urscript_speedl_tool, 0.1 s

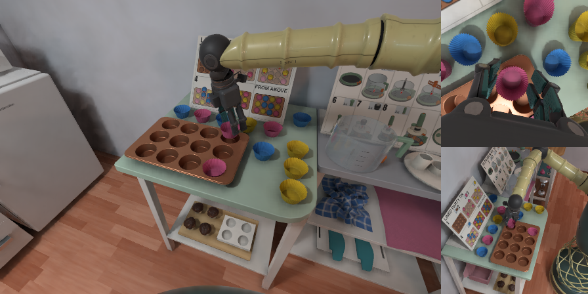R 44 374 550, 23 97 11, 43 0 -90, 63. Head 9 41. Camera 1264, 0 66 75, 100 0 0

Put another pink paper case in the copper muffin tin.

speedl(in_tool([-0.019, 0.003, 0.090, 0.00, 0.00, 0.00]), a=5)
rq_move(114)
set_head([0.00, 0.00])
